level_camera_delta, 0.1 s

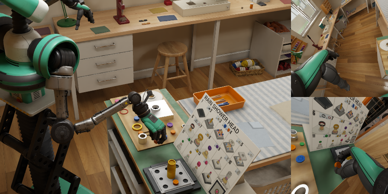R 48 1076 1275, -1 100 1, 87 1 -50, 17, tips 16 31 125, 24 62 125, 6 64 126, -10 41 59, -22 40 54. L -328 785 1881, 0 100 0, -61 0 -79, 96, tips 15 12 123, 21 -106 124, 4 -106 125, -13 -107 122, -28 -104 102. Base. Camera 1189, 0 56 83, 100 0 0

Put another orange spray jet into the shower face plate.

R507479449499516500485t500506498i499498500m500495498r500500500l500500501 L500500500 B500500500
